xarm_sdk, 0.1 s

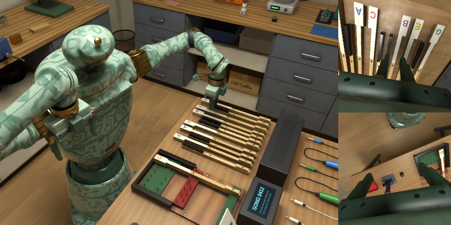R 345 -224 1106, 0 0 -100, 0 100 0, 110. L 427 383 897, 1 -1 -100, -17 98 -2, 25. Base. Camera 903 -477 1707, -49 57 -66, 77 64 -1
right.set_servo_cartesian([344.9, -224.2, 1105.8, 179.9, -0.1, 180.0])
right.set_gripper_position(850)
left.set_servo_cartesian([427.2, 383.5, 896.6, -179.1, 0.7, -170.0])
left.set_gripper_position(193)
base.move(0.0, 0.0, 0.0)

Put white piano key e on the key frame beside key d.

right.set_servo_cartesian([345.2, -224.5, 1105.6, 180.0, 0.0, 180.0])
left.set_servo_cartesian([420.6, 416.1, 876.1, -179.8, 0.5, -170.0])
